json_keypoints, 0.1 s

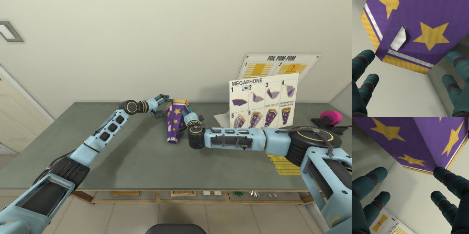R 613 -79 102, 95 -1 -31, 26 56 78, 57, tips 19 -36 131, 19 37 131, -19 37 131, -19 -37 131. L 678 60 102, 59 -69 -42, -17 40 -90, 89, tips 18 53 131, 19 -53 131, -19 -53 131, -19 53 131. Base. Head 0 43. Camera 137 0 523, 73 0 -68, 0 -100 0
{"right": {"points": [499.1, -78.2, 139.7, 603.0, -100.9, 72.2, 623.2, -57.7, 132.3], "thumb": [19.1, -36.3, 131.1], "index": [18.6, 36.5, 130.8], "middle": [-18.6, 36.6, 130.7], "ring": [-18.6, -36.8, 130.9]}, "left": {"points": [607.6, 142.5, 152.6, 668.9, 81.5, 53.0, 687.6, 37.6, 151.5], "thumb": [18.4, 52.9, 131.4], "index": [18.6, -52.8, 131.3], "middle": [-18.6, -52.8, 131.3], "ring": [-18.6, 53.3, 131.3]}, "base": [0.0, 0.0, 0.000], "head": [0.000, 0.750]}

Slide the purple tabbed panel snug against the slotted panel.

{"right": {"points": [501.0, -75.1, 135.2, 604.8, -97.7, 67.6, 625.0, -54.4, 127.7], "thumb": [19.1, -36.2, 131.1], "index": [18.6, 36.2, 130.7], "middle": [-18.6, 37.0, 130.7], "ring": [-18.6, -37.1, 130.9]}, "left": {"points": [607.5, 137.6, 153.8, 668.9, 76.7, 54.2, 687.6, 32.8, 152.9], "index": [18.6, -53.0, 131.2], "middle": [-18.6, -53.1, 131.3], "ring": [-18.6, 53.5, 131.3]}}
